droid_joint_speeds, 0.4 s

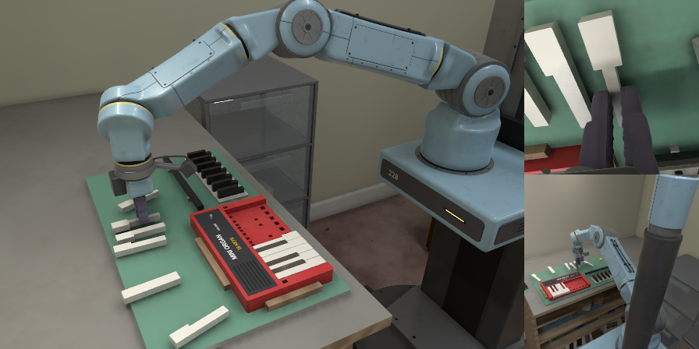R joints 13 66 16 52 -37 75 -22, 745 -87 39, 0 0 -100, 2 -100 0, 7. Torso joints 524. Base. Camera 855 626 514, -39 -78 -49, -90 44 0

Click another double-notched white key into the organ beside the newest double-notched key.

[-0.05, -0.24, -0.11, 0.27, 0.16, -0.07, 0.67, 1.00, 0.000, 0.000, 0.000, 0.000]
